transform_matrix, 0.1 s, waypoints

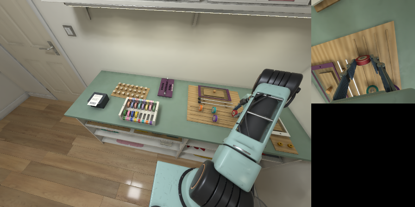R 597 -357 855, 17 0 -99, -99 1 -17, 52. Base. Camera -6 151 1564, 62 13 -78, 20 -98 0
matrix: -0.007 -0.986 0.169 0.597 -1.000 0.008 0.001 -0.357 -0.003 -0.169 -0.986 0.855; gripper: 0.052
base: 0.000 0.000 0.000

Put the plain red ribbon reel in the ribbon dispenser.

matrix: -0.017 -0.986 0.165 0.597 -1.000 0.016 -0.004 -0.356 0.002 -0.165 -0.986 0.887; gripper: 0.043
